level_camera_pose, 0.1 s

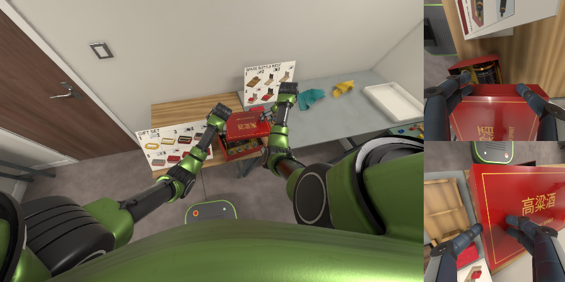R 332 717 534, -42 91 -6, -90 -42 -14, 40, tips 0 -29 146, 12 28 146, -12 28 147. L 63 729 494, 9 100 2, -3 -2 100, 76, tips 0 47 145, 12 -47 147, -12 -45 147. Base. Camera 1728, 0 88 47, 100 0 0
R583679384458591494410458486040t500500500i500500500m500500500 L516682373509600502497498600076t500500500i500500500m500500500 B500500500

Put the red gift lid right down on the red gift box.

R582679384458591494411458486025t500509498 L516682374510599502497498600079t500502500m500498500 B465503493
